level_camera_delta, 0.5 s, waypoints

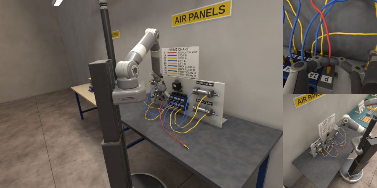R 182 558 1424, 24 97 -4, -61 18 77, 0, tips 0 -12 158, 30 117 163, 0 6 159, -30 113 167. Base. Camera 701, -3 31 95, 100 10 0

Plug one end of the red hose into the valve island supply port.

R506499504t500516489i500485510m500476482r500495504
